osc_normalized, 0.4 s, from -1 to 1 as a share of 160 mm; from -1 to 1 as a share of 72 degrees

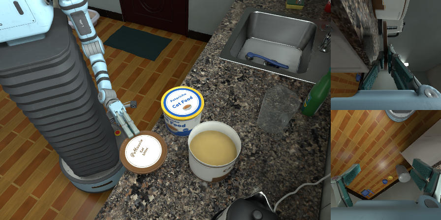R 552 -211 1126, 0 0 -100, 0 100 0, 120. L 465 295 969, 96 27 2, -2 1 100, 8. Camera 976 303 1713, -60 15 -78, 30 95 -6

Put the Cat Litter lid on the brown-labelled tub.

[0.000, 0.000, 0.000, 0.000, 0.000, 0.000, -1.00, 0.166, -0.034, 0.511, 0.033, -0.039, 0.046, 1.00]
